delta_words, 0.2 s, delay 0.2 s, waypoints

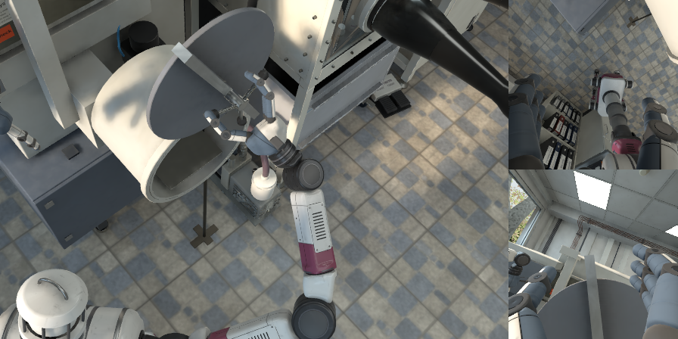R 35 937 660, -71 -52 47, 70 -44 56, 99, tips 0 -59 145, 23 58 147, 0 58 147, -23 58 146. L -527 1253 707, 0 100 0, 100 0 -5, 126, tips 0 76 145, 23 -74 147, 0 -74 147, -23 -74 147. Camera 2659, 8 88 46, 100 -9 0

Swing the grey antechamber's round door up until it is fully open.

done
